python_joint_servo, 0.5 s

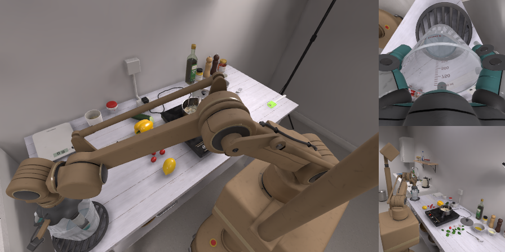R joints -60 60 116 0 89 41, 397 625 149, 2 1 -100, 95 32 2, 108, tips 0 -65 119, 56 32 119, -56 32 119. Torso joints 198. Camera 56 505 755, 49 -49 -72, -63 -77 9
arm.servo_j([-1.043, 1.055, 2.021, -0.007, 1.549, 0.712])
arm.gripper.move(0.108)
arm.move_thumb(0.000, -0.065, 0.119)
arm.move_index(0.056, 0.032, 0.119)
arm.move_middle(-0.056, 0.032, 0.119)
torso.move(0.198)

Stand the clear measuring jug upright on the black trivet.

arm.servo_j([-1.042, 1.069, 2.033, -0.006, 1.549, 0.712])
arm.gripper.move(0.109)
arm.move_thumb(0.000, -0.066, 0.119)
arm.move_index(0.056, 0.032, 0.120)
arm.move_middle(-0.056, 0.032, 0.120)
